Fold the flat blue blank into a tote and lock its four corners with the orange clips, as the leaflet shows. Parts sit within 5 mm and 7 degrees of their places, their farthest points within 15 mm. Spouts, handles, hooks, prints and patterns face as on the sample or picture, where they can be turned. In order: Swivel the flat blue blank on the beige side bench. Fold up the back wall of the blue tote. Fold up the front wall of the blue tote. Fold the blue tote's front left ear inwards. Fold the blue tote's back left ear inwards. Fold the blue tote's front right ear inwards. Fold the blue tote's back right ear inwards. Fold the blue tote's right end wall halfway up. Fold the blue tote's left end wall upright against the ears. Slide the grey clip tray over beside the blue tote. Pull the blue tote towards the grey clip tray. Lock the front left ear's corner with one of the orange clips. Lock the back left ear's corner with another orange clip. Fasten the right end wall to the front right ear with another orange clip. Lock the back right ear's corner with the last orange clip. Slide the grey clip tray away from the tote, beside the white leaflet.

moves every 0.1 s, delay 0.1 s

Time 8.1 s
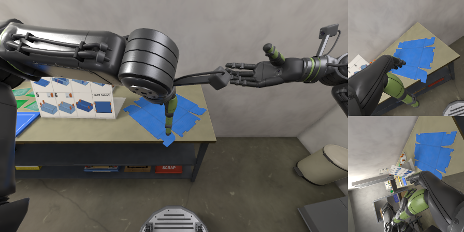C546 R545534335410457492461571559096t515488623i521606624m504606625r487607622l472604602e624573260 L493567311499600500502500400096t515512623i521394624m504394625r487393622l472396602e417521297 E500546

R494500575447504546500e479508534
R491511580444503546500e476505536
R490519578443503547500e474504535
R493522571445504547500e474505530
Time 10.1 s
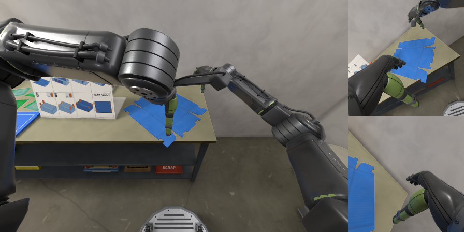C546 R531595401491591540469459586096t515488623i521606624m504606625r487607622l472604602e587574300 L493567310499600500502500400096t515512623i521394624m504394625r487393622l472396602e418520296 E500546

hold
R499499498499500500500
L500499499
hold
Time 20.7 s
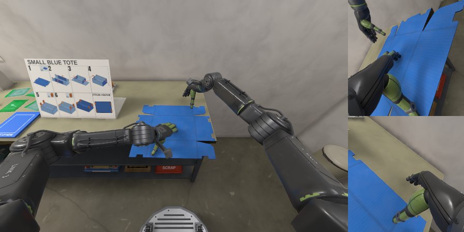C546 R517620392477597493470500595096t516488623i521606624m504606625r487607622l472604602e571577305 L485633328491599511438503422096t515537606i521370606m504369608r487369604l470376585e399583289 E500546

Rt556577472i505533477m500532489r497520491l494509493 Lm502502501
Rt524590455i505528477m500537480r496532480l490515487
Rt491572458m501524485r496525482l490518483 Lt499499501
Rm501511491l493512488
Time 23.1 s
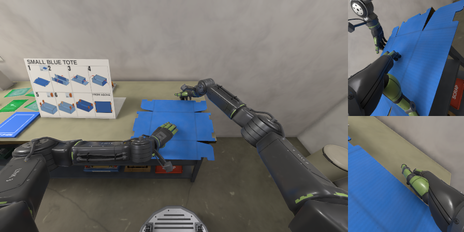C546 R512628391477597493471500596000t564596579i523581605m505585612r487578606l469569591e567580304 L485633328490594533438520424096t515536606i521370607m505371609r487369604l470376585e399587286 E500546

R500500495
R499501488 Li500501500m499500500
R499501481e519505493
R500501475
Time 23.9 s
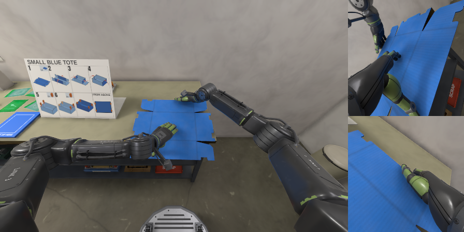C546 R512628381477597493472500596000t564596579i523582605m505585611r487578606l469569591e577583301 L485633328490596528438516423096t515536607i521370606m504370607r487369604l470376585e398586286 E500546

R499496498 L499502501489500501500i500501501
R499495498i500498500 L499503501488500501500
R499490496 L499504501489499501500i499501501
R499481490i501497500
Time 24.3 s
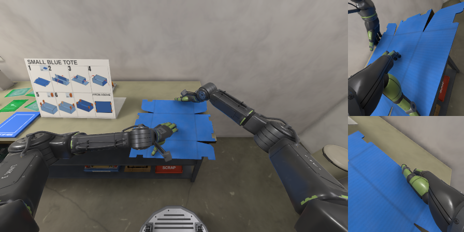C546 R512628380477597492472501596000t564596579i523582605m505585611r487578606l469569591e577583301 L485632328492599514437506422096t516536607i521370607m503368607r487369604l470376585e399583288 E500546

R499475484 L499505500t499500500m501502503
R499475480 Lt499500499
R498478477 Lm501504504
R498482474i500496499
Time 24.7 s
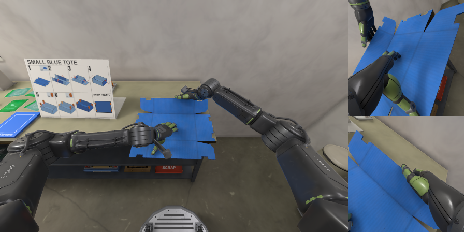C546 R512619374477597493472500596000t564596579i523582606m505585611r487578606l469569591e582581300 L485632328493599513438505422096t515536606i521370607m504367606r487369604l470376585e399583288 E500546

R499486472 Lm501505504
R499491471 Li500500501m501505504
R499497471e515501491 Lm501506504
R499503470i500496498e515502490 Lm501506504
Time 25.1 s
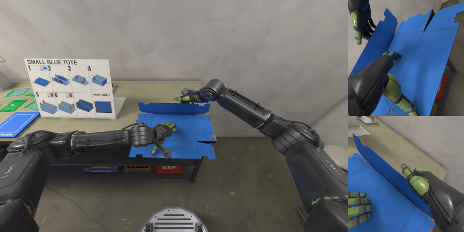C546 R511614362477597494472500596000t564596579i523582606m505585611r487578606l469569591e589581296 L485632328492599512438505422096t515537605i521370607m504368607r487369604l470376585e399583288 E500546

R500508471i500495498 Lt500500501i500501501m500506504
R500513473499499500500
R500516477
R500518482 Lt501499501m499506504
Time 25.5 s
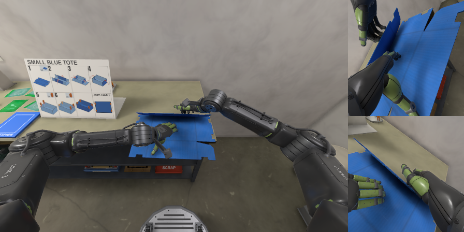C546 R511618351477597493472500596000t564596579i523579604m505585611r487578606l469569591e595583292 L485633328491599511438504422096t514537606i521370607m505368608r487369604l470376585e399583289 E500546

R500515487m500499500 Li500502501
R500510492i500501501 Lm499507504
R499508495m500496500
Ri500501501r500498500 Li501501500m499507503
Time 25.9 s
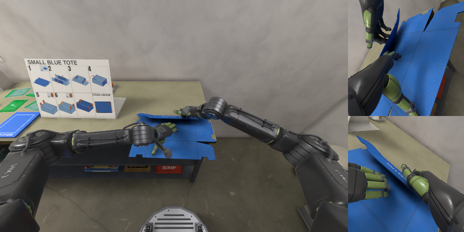C546 R511621348476597495471498596000t564596579i523578604m505587611r487580605l469569591e597586289 L485633328491599511438504422096t515537606i521370607m505369609r487369604l470376585e399583289 E500546

R499503500i500502501m501495500
R499493508m501494500r500497500
R500484517i500502501
R500479524m500495501 Lm499507503
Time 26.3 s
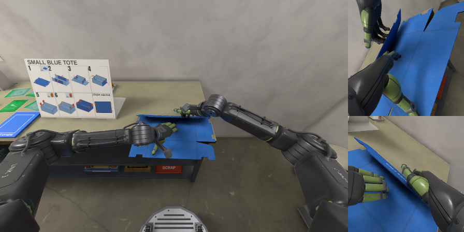C546 R511619350477597493471500596000t564596579i523580605m505584611r487578605l469569591e596585290 L485633328491599511438503422096t515537606i521371607m504369608r487369604l470376585e399582289 E500546

R500480526r500501500
R500481527m500501500
R501480525i500499500m500503500
R502477520501500500500
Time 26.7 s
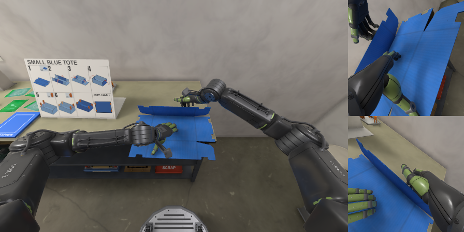C546 R511611361477597492471501596000t564596579i523581605m505582611r487578605l469569591e591580296 L485633328491599511438503422096t515536606i521371607m504369608r487369604l470376585e399582289 E500546

R504477513502497499500
R508480505503491496500
R512482499504487494500e507485501
R515484496505485493500 Li500500501
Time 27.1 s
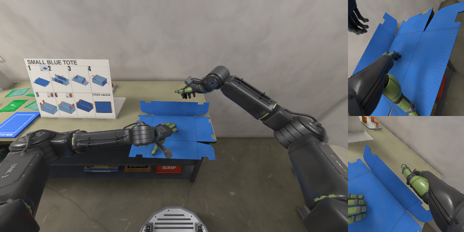C546 R514603366481598493463499593000t564596579i523580605m505584611r487578605l469569591e589575299 L485633328491599511438503422096t515536606i521371607m504370608r487369604l470376585e399582289 E500546

R516485494505484493500
R516486492504483493500
R516486492504484493500 L498500499
R516485493504484493500 L498493499
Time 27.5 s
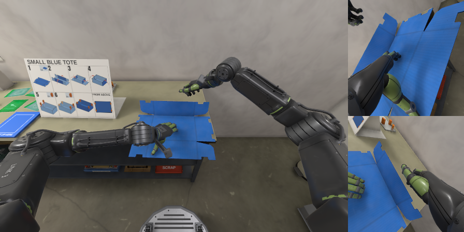C546 R522597364493600497441498581000t564596579i523580605m505584611r487578605l469569591e593570297 L485632328491599511438503422096t515536606i521370607m504370608r487369604l470376585e399582289 E500546

R513488494503487494500 L498490499i500501500
R506493496502493497500 L499492499499500501500i500500499m500499500
Lm500495498
Lt500500499
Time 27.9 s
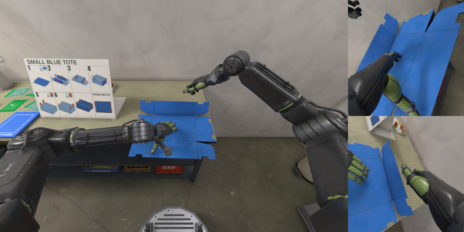C546 R526593362500600500429500571000t564596579i523580605m505584611r487578605l469569591e596567296 L485630328490599509438501422096t515536607i521371607m503374611r487369604l470376585e399581290 E500546

Lm501496498
hold
hold
L500498499
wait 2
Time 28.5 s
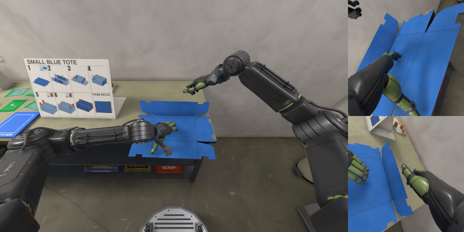C546 R526593362500600500429500571000t564596579i523580605m505584611r487578605l469569591e596567296 L485629328490599509438501422096t515536606i521370607m504370608r487369604l470376585e399580290 E500546

hold
Rt502498501i500502501
Rt515480511i500511506m499506502r500502502
Rt516445528i499529508m499520503r500511504l500507505
Rt494412536i498538503m499529501r500531506l501527508
Rt452397523i498534497m499536497r501538503l501546499
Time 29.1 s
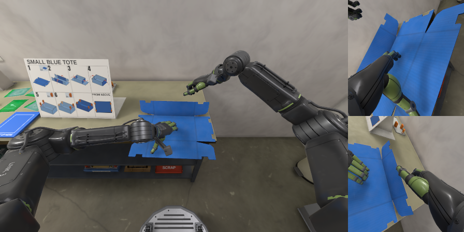C546 R526593362500600500430500571000t578577591i523593612m505591614r487582608l469570593e596567296 L485629328490599509438501422096t515536606i521370607m504370608r487369604l470376585e399580290 E500546

Rt436421504m500524495r501538495l501545488
Rt452455491i500511495m500517494l500529484
Rt477479488r500513494
Rt494490493r500505497
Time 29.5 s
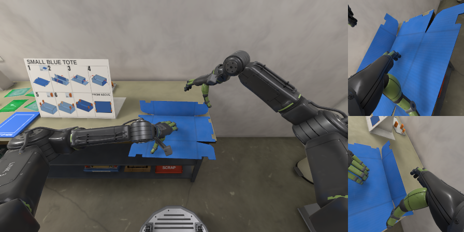C546 R526593362500600500429500571096t522473613i521627609m504626610r488626607l469621587e596567296 L485629328490599509438501422096t515536606i521370607m504370608r487369604l470376585e399580290 E500546

Rt501495497
R499500499t500501502i500495505m500496505r500495505l502497504 L499498498t500497504i500505504m500505504r500505504l502505505
R495502497501494499500t498512508i500488510m500489510r500488510l503491510 L498491495503504495500t500489510i500512510m500512510r500512510l502511511
R490505496503486499500t497512509i500488510m500489510r500487510 L497484490506508490500t500489510m500512510l502511511
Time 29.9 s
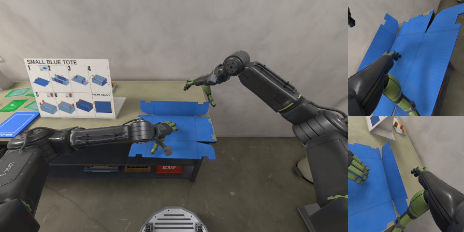C546 R526593362500600500430500571096t518464608i521629607m504629609r488630605l469624584e596567296 L485629328490599509438501422096t515536606i521371607m504370609r487370605l470377586e399580290 E500546

R487507495504483499500i500497502m500499500r500494504l501495505 L496484484507510488500t500490507i500511508m500512509r500511509l500512510
R486507495503483499500t500507504i500496501m500499499r500497502l500497503 L496487480506512488500t500493504i500512508m500513508r500512508l500508506
R487507495503483499500t500499499i500497502m500496502r500498501l500498502 L496490478504513488500i500511507m500512506r500512507
R488507496504483499500m500496504 L496492477504513488500t500496502i500507504m500506503r500506503
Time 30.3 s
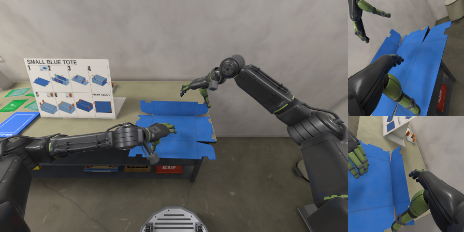C546 R521596361501600504415498553096t515476617i521620615m504622615r488619614l472616593e594569297 L484623322508598519429518432096t515523617i521385619m504386621r487384617l472393600e388580281 E500546

R488508496504483499500t500498498m500497503 L497494475504513489500t500495503i500505503m500503502r500504502
R488508496503483499500t500503502i500499500m499500500 L497495476503513489500t500492504
R488510495503483499500t500512505i500494503m500496501e490502505 L496498481504510488500t500498500i500503501m500502500
R489512496503483499500t500500501i500500501m500499501 L496502487505506487500t500501500i500501501m500501500
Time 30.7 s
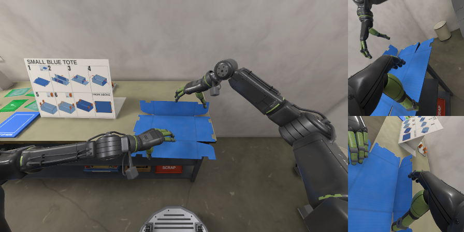C546 R516600360500600509404498529096t515476616i521616618m504618618r488617615l472614595e590572299 L484620312528594521421535449096t515517621i521393624m504393625r487392621l472395602e379578269 E500546

R491513497503486499500t500501500i499500500m500499500 L496506494506501488500t500497502m500501500e491510476
R493515497503489499500t500496498i500502498m500501500 L496509500507496489500t500488504i500504502m500503501e497522474
R495518497502492499500i500501499 L497511502507494489500t500477505i499510503m500507501
R497524498 L497512503507493489500t500499500i500499500m499500500
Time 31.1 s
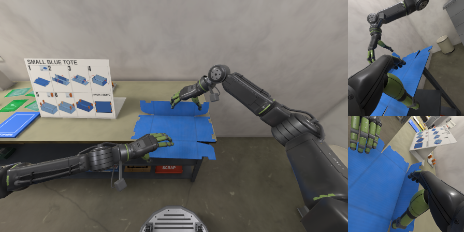C546 R512606359500599514400499508096t515479618i521615619m504616619r488617615l472614595e586574300 L483623310544585529428553455096t515512623i521395624m504395625r487393621l472395602e375582257 E500546

R499528499 L497513504507493489500t500507498m500497499
R500532499 L496515505508492489500
R501535499 L495516505508492489500m500498500
R501529499 L495511503505494493500t500502500
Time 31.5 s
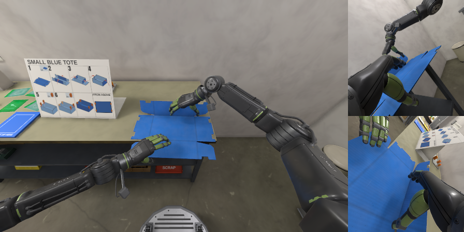C546 R511618358499599514400499504096t515478617i521616618m504617619r488617615l472614595e585580299 L482628313554572542443569456096t515510623i521395624m504394625r487393622l472395602e380600240 E500546

R501520500 L498504501
R500514500 L500500500
R500512499
R501507499
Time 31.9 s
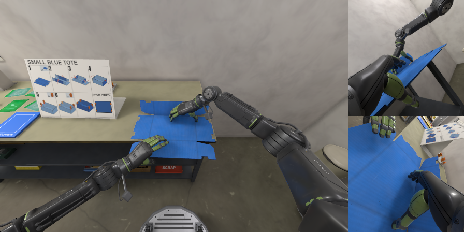C546 R511629358499599514400499504096t515478617i521616618m504617619r488617615l472614595e584585297 L480631314556567548449574456096t515513623i521394624m504394625r487393622l472395602e384607232 E500546

Rt501500500
hold
hold
Rt502500500
hold
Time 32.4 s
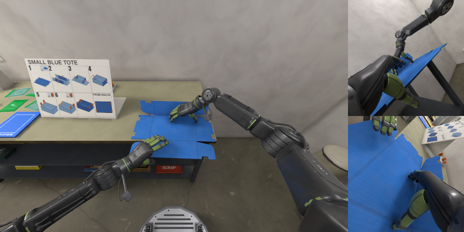C546 R511630359500599514400499504096t515478617i521616618m504617619r488617615l472614595e584585298 L480631314556567548449574456096t515512623i521394624m504394625r487393622l472395602e385607232 E500546

Rt503500500
Rm500499501 L501499500
hold
Rt502500501
L501499499
Rt503500500
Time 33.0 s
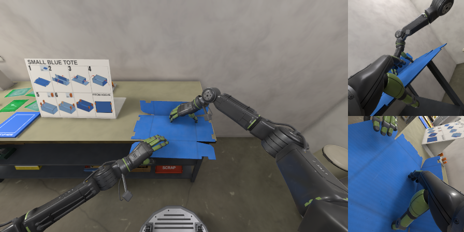C546 R510630359500599514400499504096t516477617i521616618m504616620r488617615l472614595e583585298 L480631314556567548449574456096t515512623i521394624m504394625r487393622l472395602e385607232 E500546

R502503499t502500500 L503494499
R502505499 L508483500500498500500
R502506499t501501501 L510474502500496501500
L507470505499494501500
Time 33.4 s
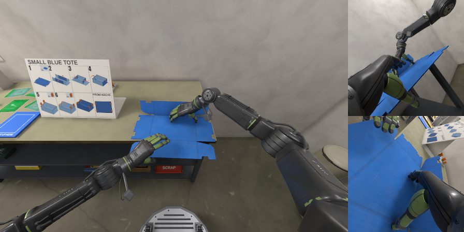C546 R510630359500599515400499504096t516477617i521616618m504616620r488617615l472614595e583586298 L482626314555567549450574455096t515512623i521394624m504394626r487393622l472395602e385607233 E500546

R502506499 L503469509497493502500
L502470514496492504500e496489530
R503506499499500500500m501500500 L502473518496492505500t498496501
L502475522495491505500t498494502
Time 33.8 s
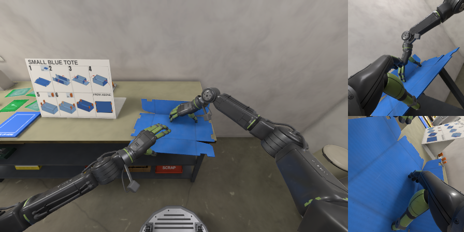C546 R510630359500599515400499504096t515476617i521616618m503617619r488617615l472614595e583586298 L483614319547572552452570446096t517517621i521394624m504394626r487393622l472395602e384605242 E500546

Rt502503501m502499500 L503478524494490505500t498492503
L503482527493490506500t497489504
R502508497i502498501 L503486530492490506500t497487505
Rt504503501 L502491531492490506500t499495502
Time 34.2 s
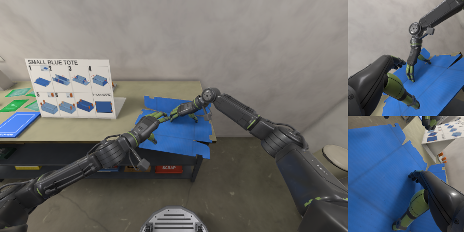C546 R510630359500599515400499504096t514477617i521617618m504617619r488617615l472614595e583586298 L483606330533580550456560433096t514512623i521394624m504394626r487393622l472395602e388603258 E500546

L501495530493491505500t501502500
Rm501498501 L501499530493491504500
Rt504503501 L500502530494492503500t501503499
Rm501498502 L500507529495493503500
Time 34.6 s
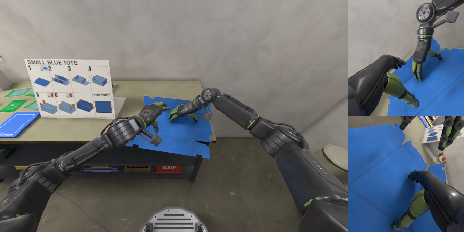C546 R510630359500599515400500504096t515477617i522616618m504618619r488617615l472614595e583585298 L483605343521587544463549421096t515512623i521394624m504394626r487393622l472395602e397602272 E500546

Ri500498501m501497502 L500511527495494502500
Rt505503501 L501513523496495502500
L500515520498496501500e509500508
L500517518499498501500
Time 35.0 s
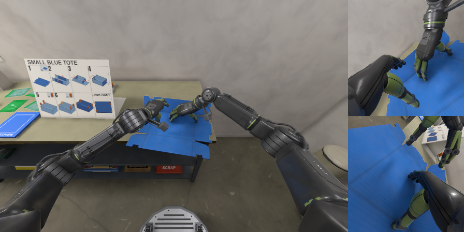C546 R510630359500599515400499504096t515478617i522616618m504618619r488617615l472614595e583585297 L482611354515591539468542415096t515512623i521394624m504394626r487393622l472395602e403602278 E500546

Rt505502501m501496501 L500514513499499500500
hold
Rt504502501i499499500 L500501500
Rt503502501m500495501 L500499499
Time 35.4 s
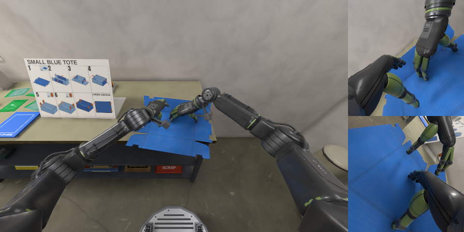C546 R510630359500599515400500504096t515478617i522615618m504618619r488617615l472614595e583585297 L482615358514591538470541414096t515512623i521394624m504394626r487393622l472395602e405603280 E500546

L500495495
Rm500495502 L500486485501502500500
Ri500500501 L500481477502503500500
L500482472503504499500
